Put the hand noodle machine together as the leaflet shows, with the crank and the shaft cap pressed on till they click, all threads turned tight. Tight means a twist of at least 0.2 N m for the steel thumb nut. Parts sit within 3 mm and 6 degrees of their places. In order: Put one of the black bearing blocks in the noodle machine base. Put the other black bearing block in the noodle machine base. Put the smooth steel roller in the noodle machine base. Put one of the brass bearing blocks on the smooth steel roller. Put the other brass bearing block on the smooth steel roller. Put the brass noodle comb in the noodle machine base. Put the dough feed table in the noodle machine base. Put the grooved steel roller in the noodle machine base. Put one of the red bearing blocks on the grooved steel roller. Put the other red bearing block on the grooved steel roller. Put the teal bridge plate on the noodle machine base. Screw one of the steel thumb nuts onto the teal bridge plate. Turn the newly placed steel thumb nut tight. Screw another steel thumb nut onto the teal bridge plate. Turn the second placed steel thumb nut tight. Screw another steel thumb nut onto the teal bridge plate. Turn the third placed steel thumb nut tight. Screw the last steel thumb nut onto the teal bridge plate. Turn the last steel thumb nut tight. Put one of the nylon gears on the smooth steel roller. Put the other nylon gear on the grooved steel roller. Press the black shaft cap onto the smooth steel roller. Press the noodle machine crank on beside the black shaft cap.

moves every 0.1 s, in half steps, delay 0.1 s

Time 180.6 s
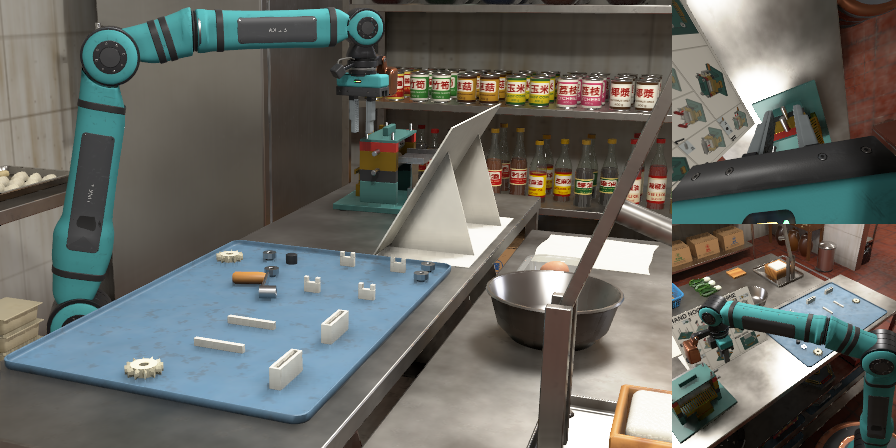C515 R516583753500600500412500548027

R426540356500518500500
R428540357500518500500
R428540357498518499504
R428540357498518499500
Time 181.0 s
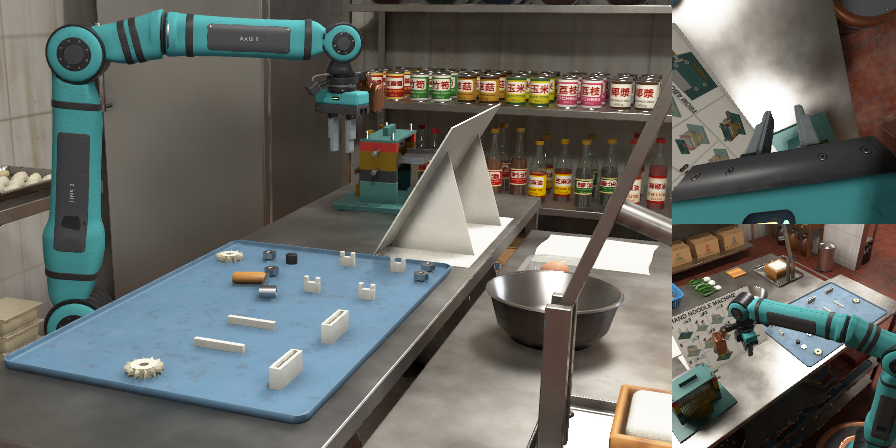C515 R504590730500600501418500557030

R426540356497518501500
R426540356497518501500
R428540357497518501504
R428540357498518499500
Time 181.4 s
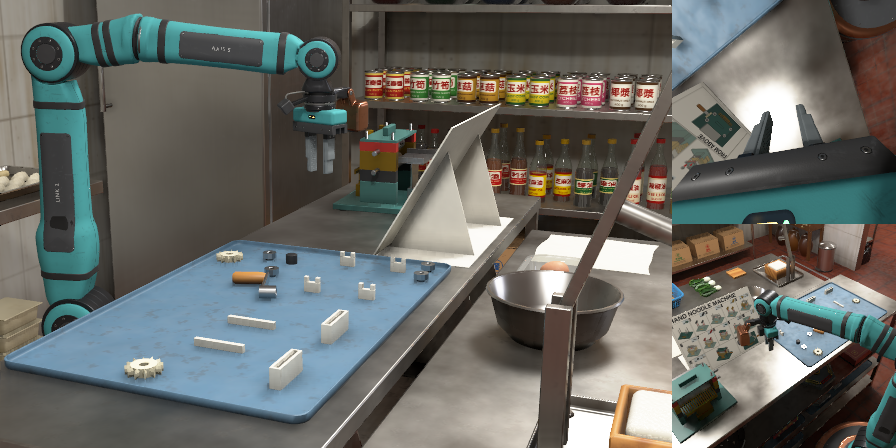C515 R493597707500600501424500565034

R429540355498518499500
R427540354500518500500
R430540358497518501503
R435548369497516501500
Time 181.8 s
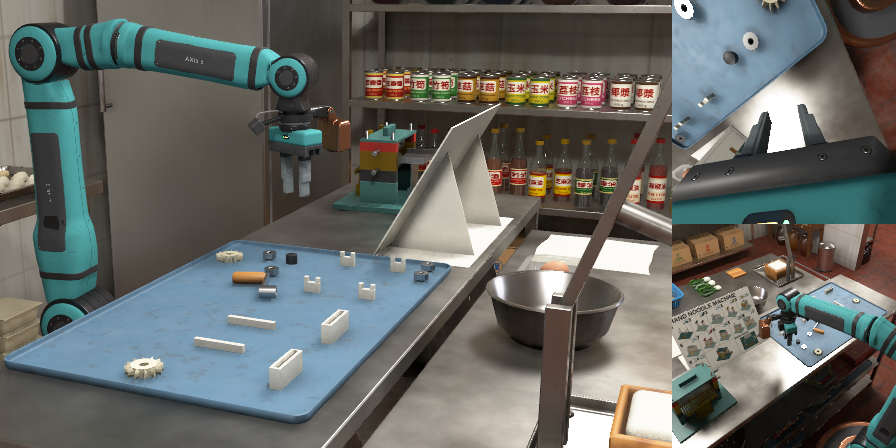C515 R482604683501600501431500572038

R443554387497514501500
R461558423
R477554457
R491538482
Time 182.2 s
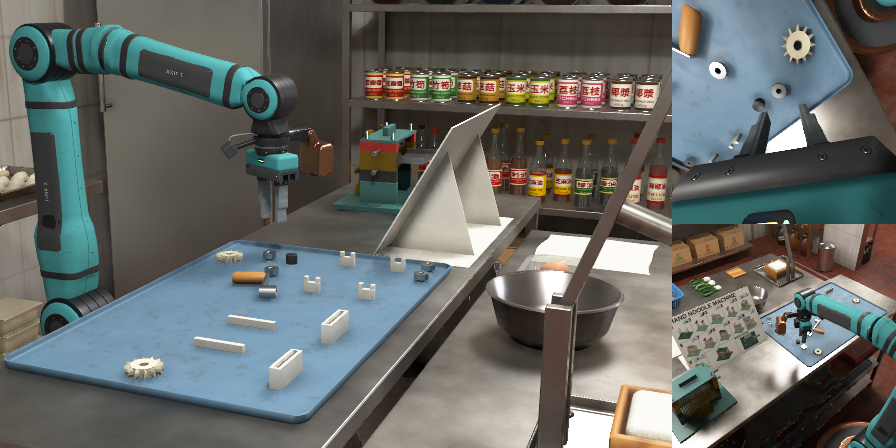C515 R472612664501600501437500578041

hold
hold
hold
hold
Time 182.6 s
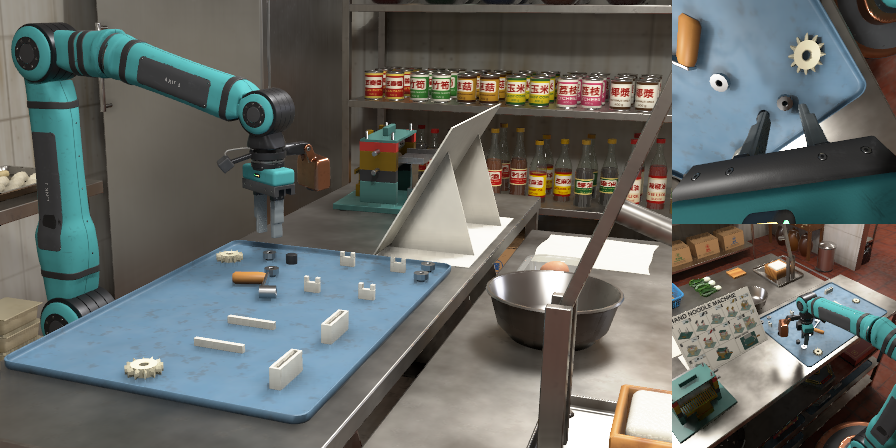C515 R471617662500600500438500578041

hold
R499498502
R501498503
hold
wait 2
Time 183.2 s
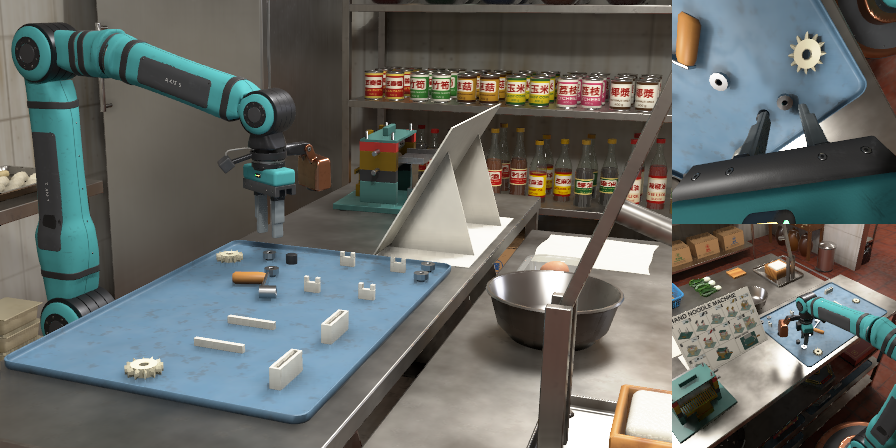C515 R472617662500600500438500578041

R499514502
R498530504500502500500
R498546504
R496552503
R496548503
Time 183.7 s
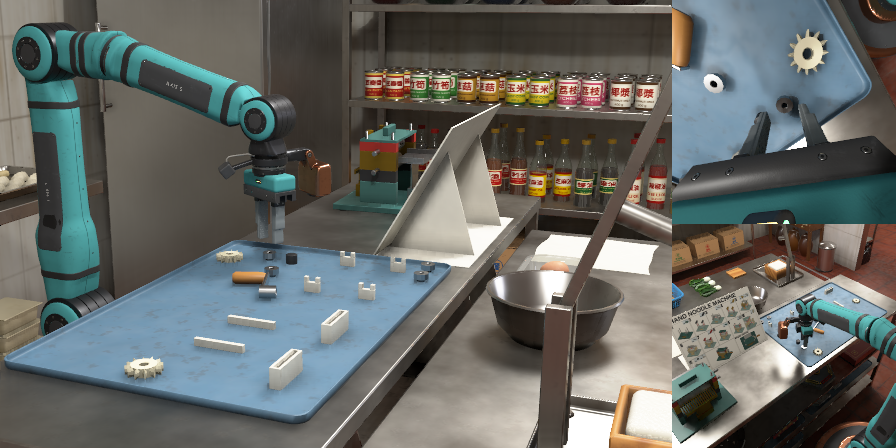C515 R472621663500600500438500578041

R497536501
R497522501
hold
hold
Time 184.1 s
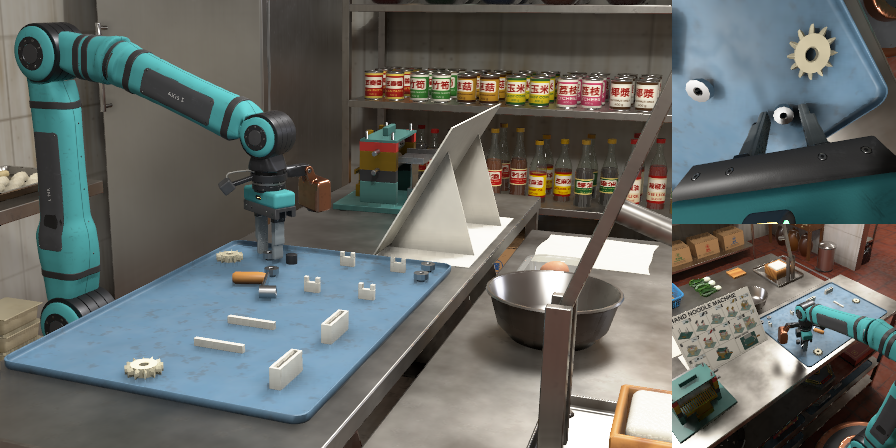C515 R471628663500600500438500579041

R499498502500500500460
hold
hold
hold
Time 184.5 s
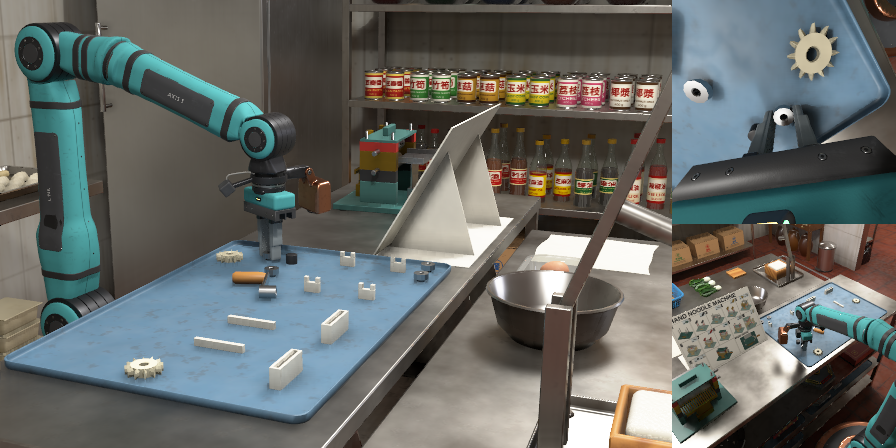C515 R471629663500600500438500579025

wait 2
R499478502
R502454505500496500500
R517432532500480500500
R534420560500460500500
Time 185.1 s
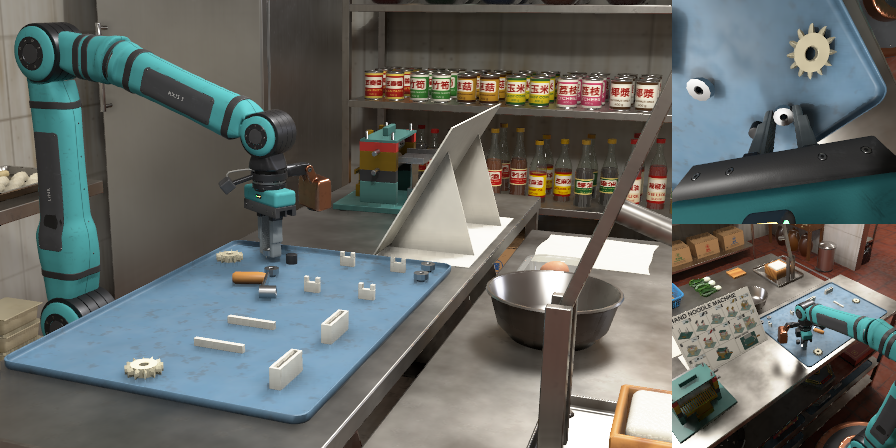C515 R472626663500600500438500578025

R555422594500438500500
R568430616500422500500
R577436630500414500500
R580438636502410501500
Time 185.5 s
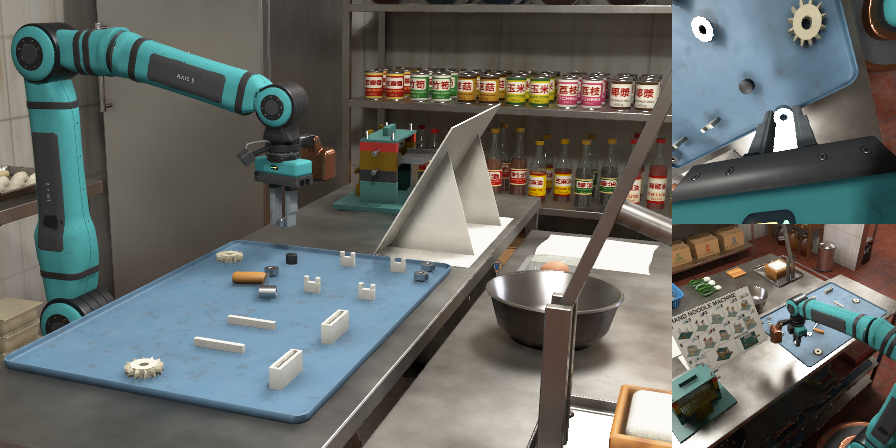C515 R479614675500600499418500557025

R579440638502408501500
R580440641503408499500
R580440641503408499500
R580440641503408499500
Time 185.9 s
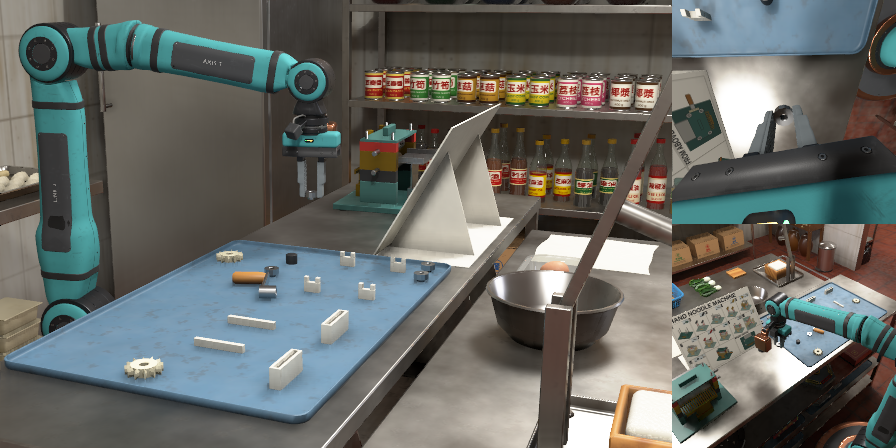C515 R492605697500600499401500510025

R581440639502408501500
R579440638502408501500
R581440639500408500500
R579440638500408500500
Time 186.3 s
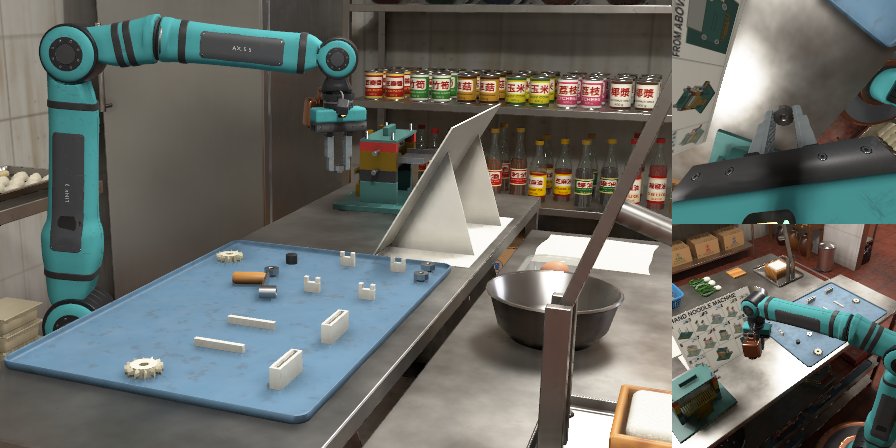C515 R505595719500600499408500460025

R581440639500408500500
R580440636502410501500
R580440636502410501500
R579440635503410499500
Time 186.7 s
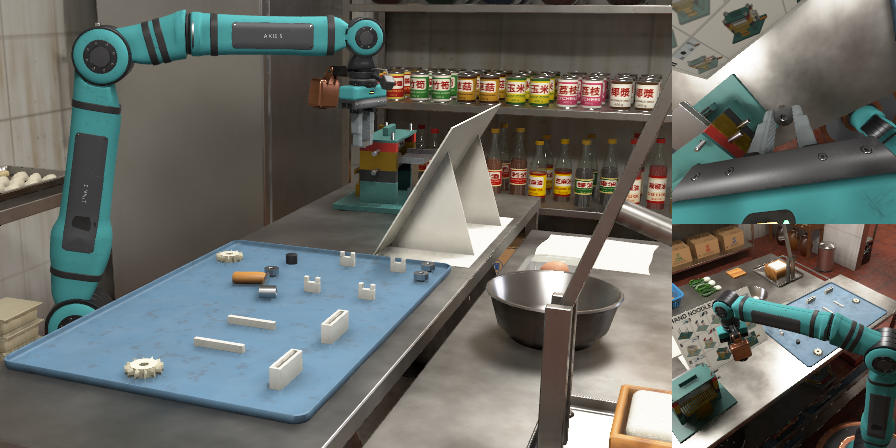C515 R519585742500600499440499420025

R576448632501412498500
R570460622501418498500
R549492588500440500500
R529520553
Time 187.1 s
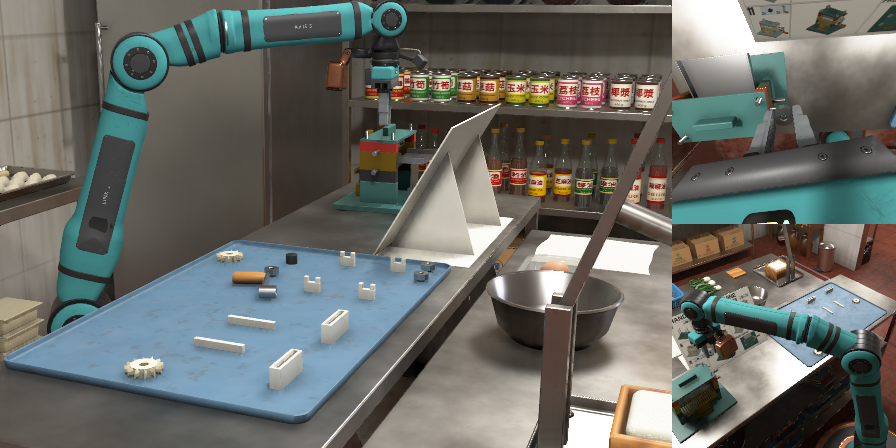C515 R531577763500600499485500401025

R510528521503484499500
R501516507501494498500
hold
R498500499500500500500
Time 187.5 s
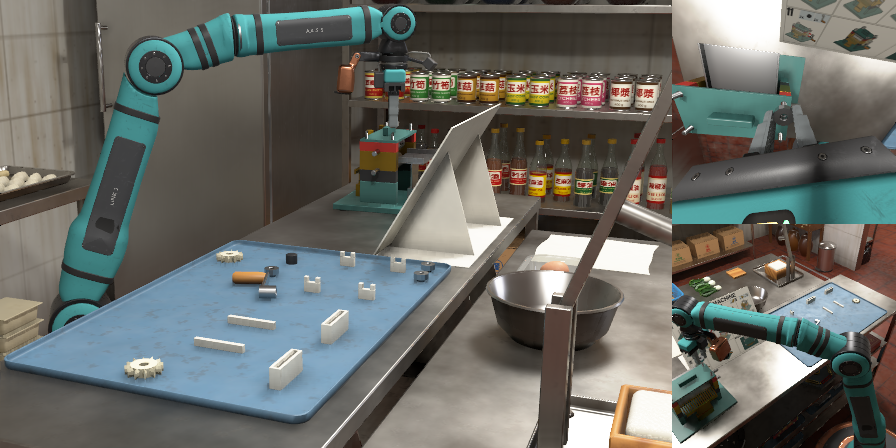C515 R535580769500600500501500400025

hold
hold
hold
hold
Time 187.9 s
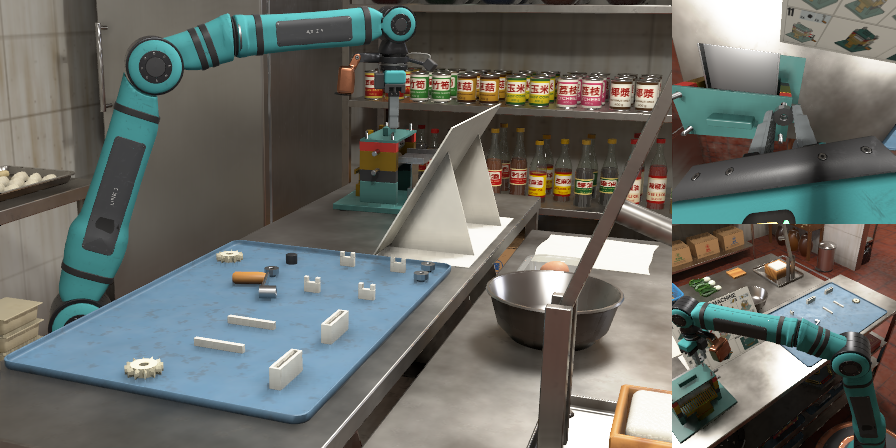C515 R535580769500600500501500400025

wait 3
R496496498
hold
hold
R494504499
R494510499
R494516499
R496518500
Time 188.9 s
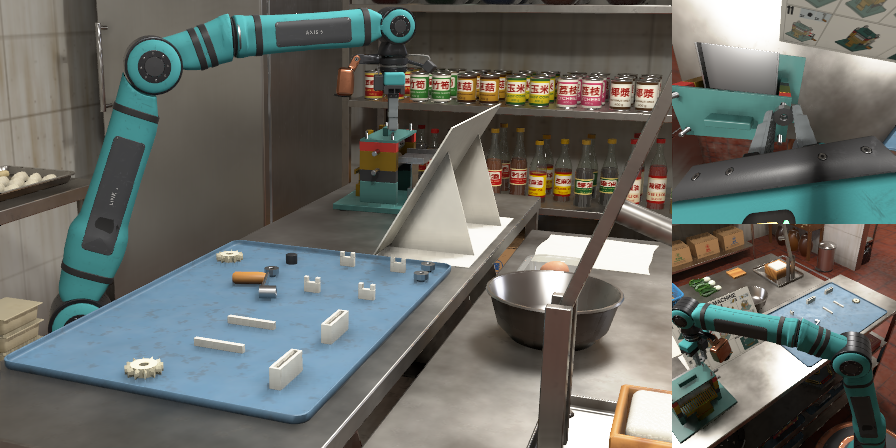C515 R535582769500600500501500400025

R496522498
R496522498
R496514498
hold
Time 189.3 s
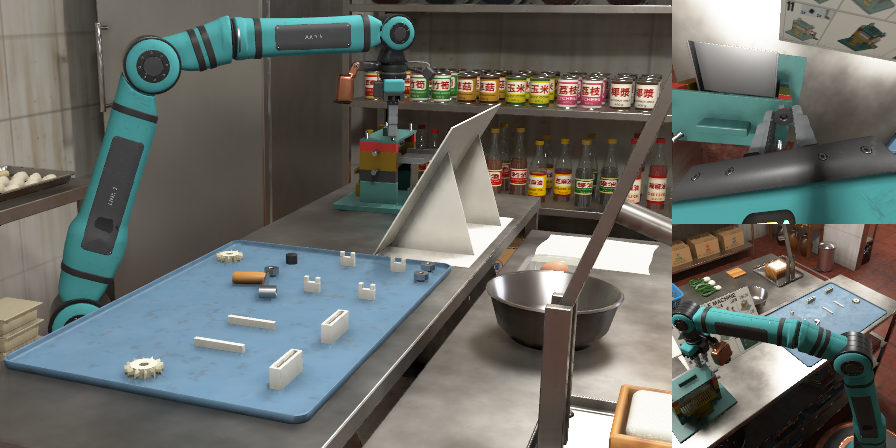C515 R535586769500600500501500400025

hold
hold
R496500498500546500500
R496500498500592500500
R496500498500628500500
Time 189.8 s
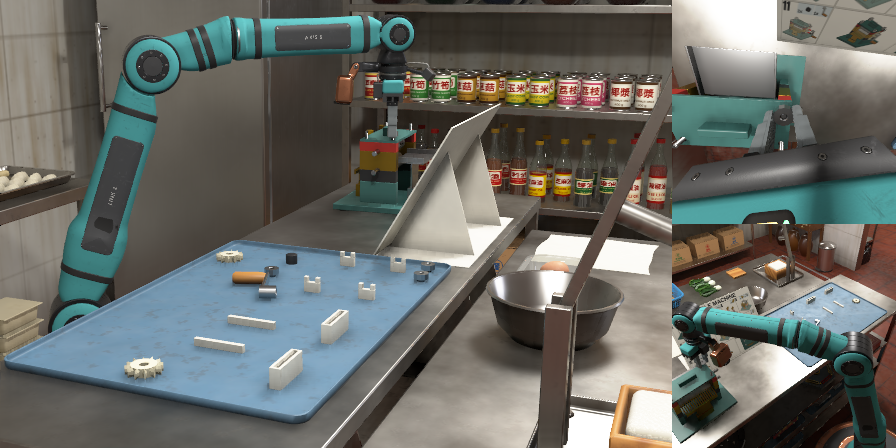C515 R535586769500600500489500401025

R496500498500642500500
R496500498502646501500
R496500498502648501500
R496500498500648500500
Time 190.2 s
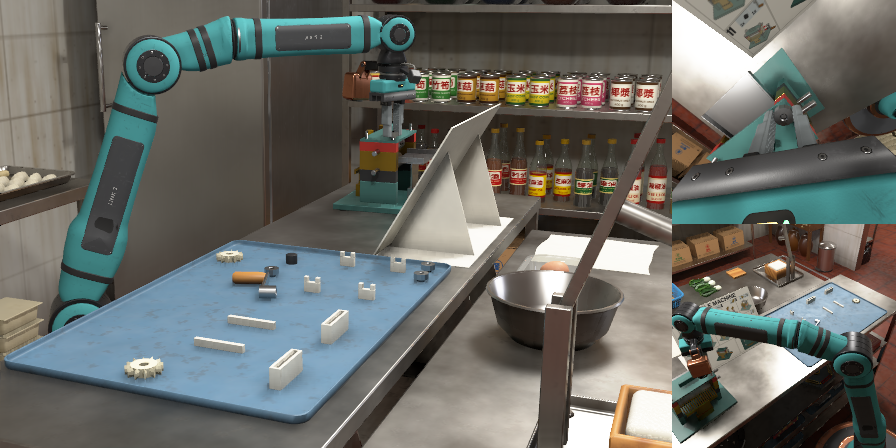C515 R535586770500600500423500437025

R495500497500648500500
R495500497500648500500
R495500497500648500500
R495500497500650500500
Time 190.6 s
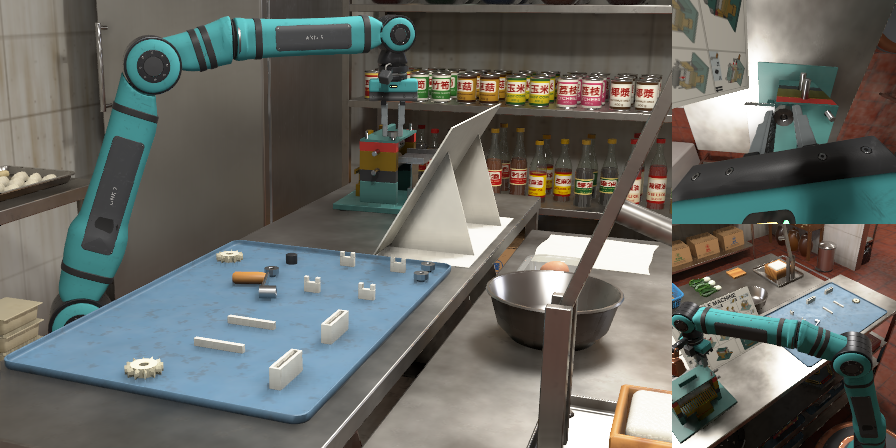C515 R535586770500600500401500514024

R495500497500650500500
R495500497500648500500
R492500498500648500500
R492500498500648500500
